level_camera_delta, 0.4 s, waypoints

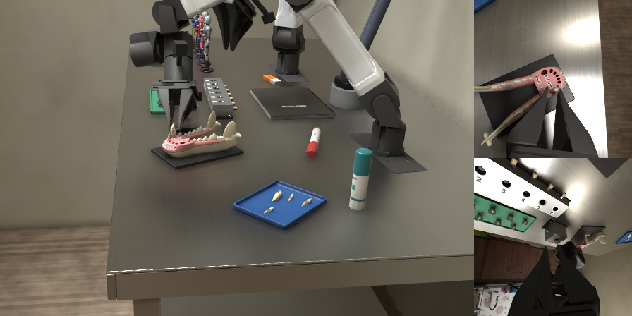R -5 278 1290, -31 83 -47, 84 0 -54, 15. L -101 368 1010, 4 81 -59, -100 5 1, 15. Camera 425, 1 39 92, 100 -4 0

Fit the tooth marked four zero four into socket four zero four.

R500500500500500500499 L500483504503493505500
